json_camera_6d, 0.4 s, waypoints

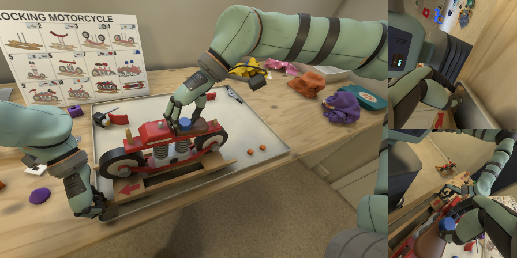R -20 -15 364, -14 67 72, -87 27 -42, 25, tips 13 20 104, 20 57 105, 5 58 106. L -211 175 375, 18 56 81, -39 -71 58, 1, tips 13 -30 104, 13 -49 105, 5 -38 53. Base. Head -25 31. Camera 452, 13 -67 -73
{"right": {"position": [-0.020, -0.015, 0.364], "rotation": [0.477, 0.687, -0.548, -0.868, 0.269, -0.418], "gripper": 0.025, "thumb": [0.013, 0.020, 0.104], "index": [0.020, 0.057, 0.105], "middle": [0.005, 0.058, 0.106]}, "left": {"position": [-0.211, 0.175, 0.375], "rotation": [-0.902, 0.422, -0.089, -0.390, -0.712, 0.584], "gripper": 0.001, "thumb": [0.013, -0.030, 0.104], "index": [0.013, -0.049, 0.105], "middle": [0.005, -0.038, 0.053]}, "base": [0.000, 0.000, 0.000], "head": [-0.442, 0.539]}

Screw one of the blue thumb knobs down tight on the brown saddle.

{"right": {"position": [-0.019, -0.017, 0.363], "rotation": [0.673, 0.603, -0.428, -0.726, 0.430, -0.536], "gripper": 0.032, "thumb": [0.013, 0.015, 0.104], "index": [0.021, 0.062, 0.105], "middle": [0.005, 0.062, 0.105]}, "left": {"position": [-0.211, 0.175, 0.375], "rotation": [-0.902, 0.422, -0.089, -0.390, -0.712, 0.584], "gripper": 0.000, "thumb": [0.015, -0.046, 0.099], "index": [0.016, -0.034, 0.098], "middle": [0.005, -0.038, 0.053]}, "base": [0.000, 0.000, 0.000], "head": [-0.441, 0.539]}
